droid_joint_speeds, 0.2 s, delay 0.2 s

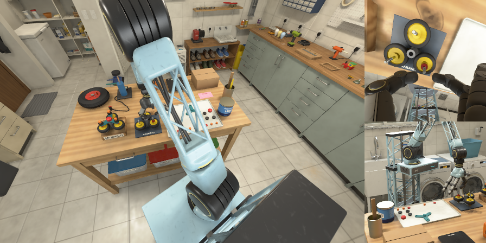R joints -11 30 -18 113 15 39 78, 657 -40 1006, 1 0 -100, -8 -100 0, 30, tips 0 -28 158, 30 122 159, 0 25 160, -30 124 157. Torso joints 563. Camera 5 160 1711, 54 -37 -76, -56 -83 0

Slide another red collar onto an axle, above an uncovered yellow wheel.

[0.22, -0.10, -0.04, 0.34, 0.06, -0.21, -0.22, 0.80, 0.000, 0.000, 0.000, 0.000, 0.000, 0.000, 0.000, 0.000, 0.000, 0.000, 0.000, 0.000, 0.000]
